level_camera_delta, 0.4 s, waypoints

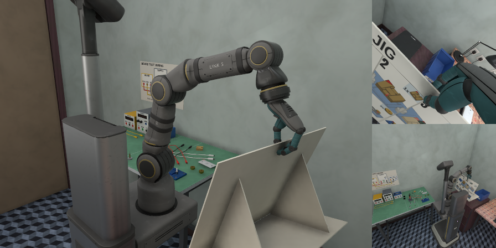R 226 239 577, -15 97 18, 63 23 -74, 0, tips 13 32 103, 18 42 104, 4 42 104. Base. Camera 649, 1 30 95, 100 -2 0

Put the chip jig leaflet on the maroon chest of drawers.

R494548509500480500500t503520491i499488494m500493496 B500500500
